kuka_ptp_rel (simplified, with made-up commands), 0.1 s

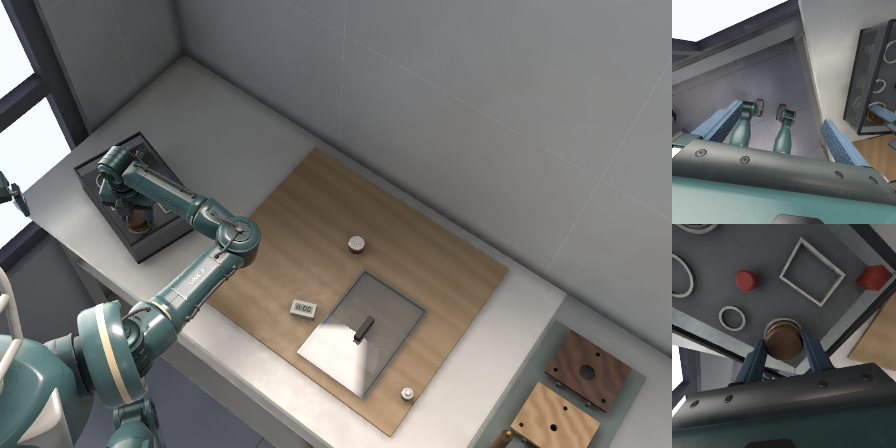R joints 71 60 -68 102 82 -97 68, 455 -309 890, 0 0 -100, -47 -88 0, 49. L joints 108 5 -91 75 -73 95 -109, 463 -42 1028, 0 0 -100, 0 -100 0, 110. Torso joints 336. Base. Camera -525 -370 2386, 46 -21 -86, -36 -93 3

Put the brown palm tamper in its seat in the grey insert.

R: PTP_REL {A1 -0.21, A2 0.00, A3 -0.08, A4 -0.02, A5 -0.16, A6 0.24, A7 -0.03}
R: GRIP(44.0)
